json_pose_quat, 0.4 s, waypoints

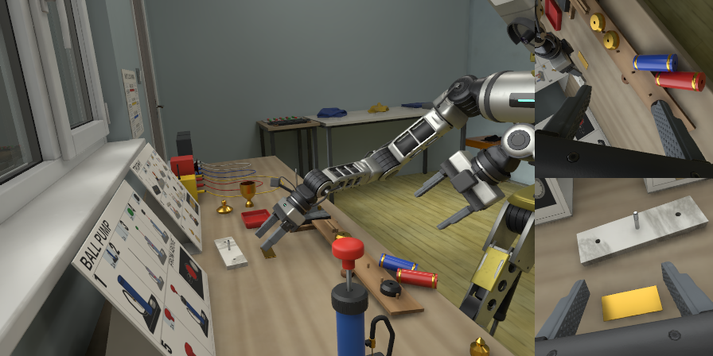R 647 -339 41, 75 -16 -64, -21 -98 0, 80. L 395 -5 170, 37 -63 -68, -10 71 -70, 69. Base. Camera 994 579 463, -37 -90 -25, -91 40 -8
{"right": {"position": [0.647, -0.339, 0.041], "rotation": [0.044, 0.901, -0.095, 0.421], "gripper": 0.080}, "left": {"position": [0.395, -0.005, 0.170], "rotation": [0.156, -0.116, 0.910, -0.365], "gripper": 0.069}, "base": [0.000, 0.000, 0.000]}

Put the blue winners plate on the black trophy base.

{"right": {"position": [0.646, -0.338, 0.040], "rotation": [0.043, 0.903, -0.096, 0.417]}, "left": {"position": [0.401, -0.017, 0.146], "rotation": [0.214, 0.020, 0.920, -0.327], "gripper": 0.063}}
